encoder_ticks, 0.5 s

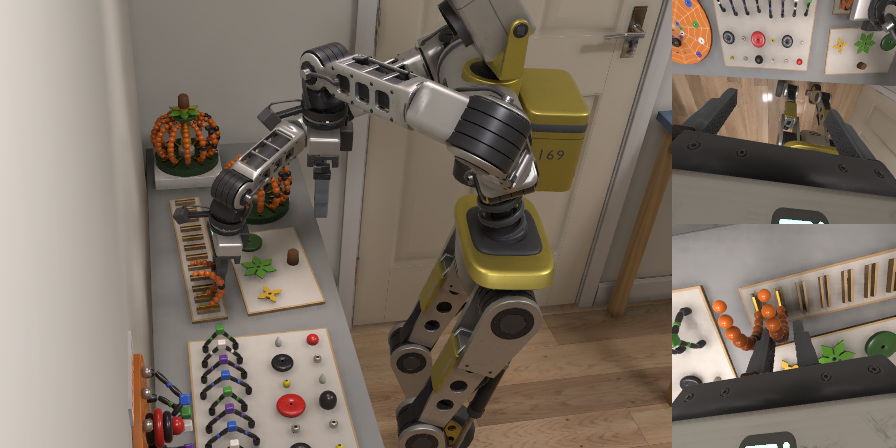R joints 64 -6 -79 50 -126 80 43, 522 48 78, 15 -4 -99, 24 -97 7, 23. L joints -22 131 44 119 130 -83 50, 336 225 408, 0 0 -100, 0 -100 0, 110. Torso joints 456. Base. Camera 373 1330 1160, -5 -80 -60, -100 2 5
2779,1978,1144,2622,609,2963,2536,23,1800,3544,2544,3404,3528,1100,2622,110,456,0,0,2048

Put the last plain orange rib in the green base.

2787,1980,1144,2635,610,2977,2543,0,1800,3544,2544,3405,3528,1100,2622,110,456,0,0,2048
